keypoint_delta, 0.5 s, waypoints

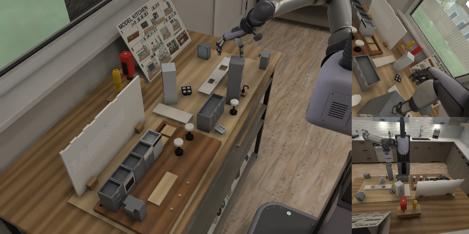R 179 729 1099, -1 100 0, -96 -1 27, 69, tips 12 -1 105, 18 80 105, 4 80 105, -11 81 102. Base. Camera 993, -3 69 72, 100 4 0

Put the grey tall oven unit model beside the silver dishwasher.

R498500497496499501504500499t500500500i500500500m499500500r500500500 B484458501
